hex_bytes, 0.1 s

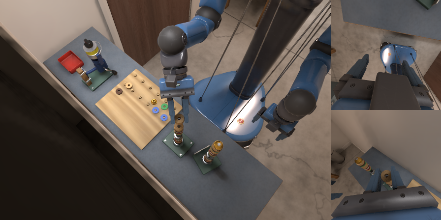R 15 588 223, 8 67 -74, -100 0 -10, 29. L 349 767 248, 0 100 0, -72 0 70, 94. Base. Camera 892, -4 92 39, 100 5 0

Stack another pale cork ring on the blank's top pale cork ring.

7D3807823800800800B9D800800800800800800000800800800
